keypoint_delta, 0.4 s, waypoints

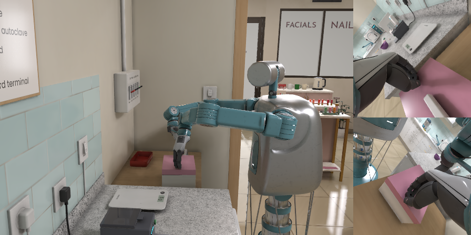R 18 525 1631, 0 100 -1, 30 -1 -95, 17, tips 17 31 124, 21 64 125, 4 63 125. L 14 525 1449, 0 100 0, 19 -1 98, 18, tips 16 -30 124, 21 -63 124, 4 -63 125. Base. Camera 1508, 0 20 98, 100 -1 0

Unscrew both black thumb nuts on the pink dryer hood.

R500499499497500483506500521t499520493i499485495m501493497 L501500498487500485513500516t501477492i499511497m501506498 B500500500
